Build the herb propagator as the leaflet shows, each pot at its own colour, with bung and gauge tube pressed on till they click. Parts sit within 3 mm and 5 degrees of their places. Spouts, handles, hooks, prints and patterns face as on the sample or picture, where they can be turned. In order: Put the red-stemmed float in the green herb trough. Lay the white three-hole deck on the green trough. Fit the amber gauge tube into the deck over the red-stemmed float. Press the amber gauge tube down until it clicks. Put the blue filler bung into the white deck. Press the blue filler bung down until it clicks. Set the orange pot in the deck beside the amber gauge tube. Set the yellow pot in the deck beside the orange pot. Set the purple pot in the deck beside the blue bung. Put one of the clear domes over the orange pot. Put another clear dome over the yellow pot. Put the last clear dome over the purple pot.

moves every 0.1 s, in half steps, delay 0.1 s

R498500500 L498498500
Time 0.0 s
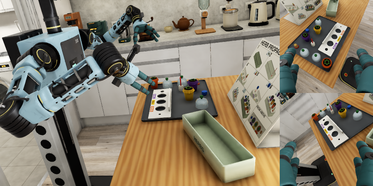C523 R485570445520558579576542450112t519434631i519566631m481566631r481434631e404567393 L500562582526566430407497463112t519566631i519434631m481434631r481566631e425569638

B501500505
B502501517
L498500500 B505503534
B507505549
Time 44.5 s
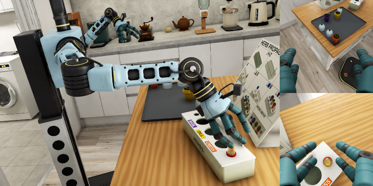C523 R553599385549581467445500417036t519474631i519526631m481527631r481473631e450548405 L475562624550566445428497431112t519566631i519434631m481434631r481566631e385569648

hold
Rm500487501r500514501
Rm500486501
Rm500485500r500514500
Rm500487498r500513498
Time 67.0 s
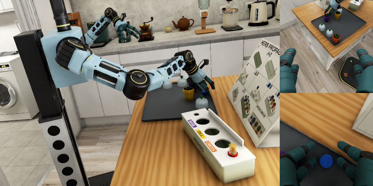C523 R566622523549584522541500409042t519471631i519529631m481529631r481471631e484580457 L475562625551566445428497431112t519566631i519434631m481434631r481566631e385569648

Rm500481497r500519497
Rm500481496r500519496
Rm500478492r500522492
Rm500478491
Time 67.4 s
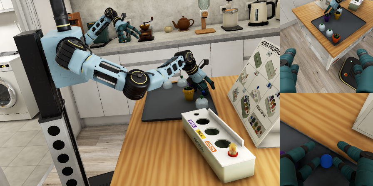C523 R566622523549584522541500409042t519471631i519529631m481520631r481480631e484580457 L475562625550566445428497431112t519566631i519434631m481434631r481566631e385569648

Rr500522491
hold
hold
R497484496
R496464491500502500500
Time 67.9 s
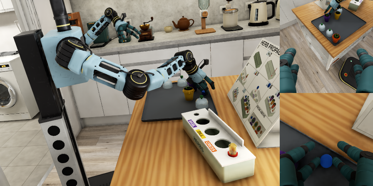C523 R566622523549584522541500409042t519471631i519529631m481519631r481481632e484580457 L475562625550566445428497431112t519566631i519434631m481434631r481566631e385569648

R491434473500510500500
R482414453500518500500
R472410422500526500500
R463418395500530502500e484478422
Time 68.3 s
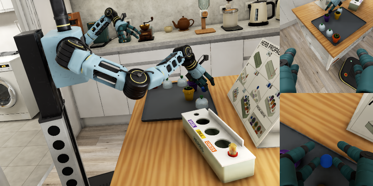C523 R565615520550584520537500407042t519471631i519529631m481519631r481481632e484578455 L475562625550566445428497431112t519566631i519434631m481434631r481566631e385569648

R457436374500532502500e471480406
R454454362500534502500e461478398
R451470357500534500500
R450482353498534500500
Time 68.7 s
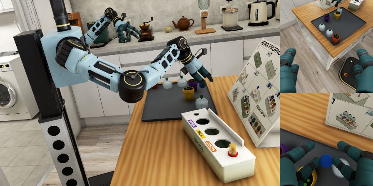C523 R559603503553584512522500402042t519471631i519529631m481519631r481481632e481575441 L475562625550566444428497431112t519566631i519434631m481434631r481566631e385569648

R450490351498534500500
R448494351498534502500
R448498351498534502500
R448500351500534502500
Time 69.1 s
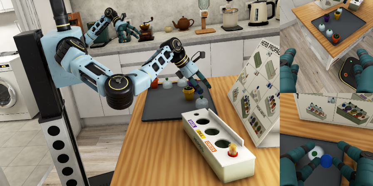C523 R552601480554584502504500400042t519471631i519529631m481519631r481481632e471572425 L475562625550566444428497431112t519566631i519434631m481434631r481566631e385569648

R451502357498532500500
R455504366498528500500
R462508393498520500500
R472510422
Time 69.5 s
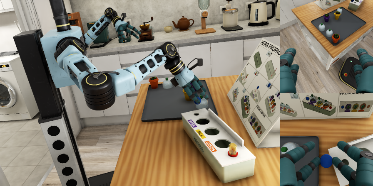C523 R544602458554584493487500401042t519471631i519529631m481519631r481481632e458562411 L475562625550566445428497431112t519566631i519434631m481434631r481566631e385569648

R483510454
hold
hold
hold
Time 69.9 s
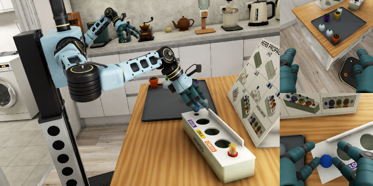C523 R541603448553584490482500402042t519471631i519529631m481519631r481481632e452553406 L475562625550566445428497431112t519566631i519434631m481434631r481566631e385569648

hold
R498508498
R498516498
R498522500
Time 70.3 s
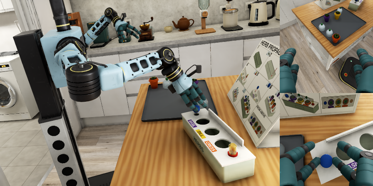C523 R541604448553584490482500402042t519471631i519529631m481519631r481481632e452553406 L475562625550566445428497431112t519566631i519434631m481434631r481566631e385569648

R498522500
hold
hold
hold
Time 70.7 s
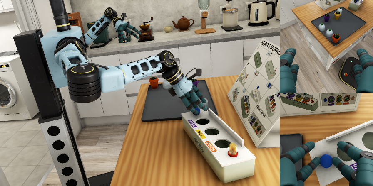C523 R541607448553584490482500402042t519471631i519529631m481519631r481481632e452554407 L475562625550566445428497431112t519566631i519434631m481434631r481566631e385569648

hold
hold
Rm500515500r500485500
Rm500516499r500484499
Rm500516499r500484499
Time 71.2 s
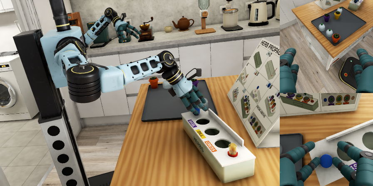C523 R541607448553584490482500402042t519471631i519529631m481519631r481480632e452554407 L475562625550566445428497431112t519566631i519434631m481434631r481566631e385569648

Rm500511499r500489499
Rm500501500r500499500
Rm500497500r500504500
Rm500495500
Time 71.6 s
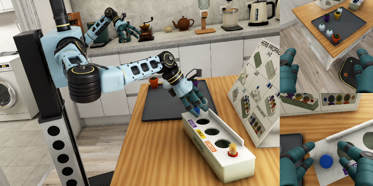C523 R541607448553584490482500402042t519471631i519529631m481535631r481465631e452554407 L475562625550566445428497431112t519566631i519434631m481434631r481566631e385569648

Rr500504500
Rm500498500
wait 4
R498500500
hold
hold
hold
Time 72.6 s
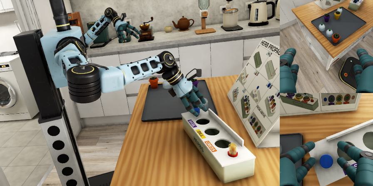C523 R541607448553584490482500402042t519471631i519529631m481530631r481470631e452554407 L475562625550566445428497431112t519566631i519434631m481434631r481566631e385569648

R498490500
R496480499
R496472499
R496470499
R496478499
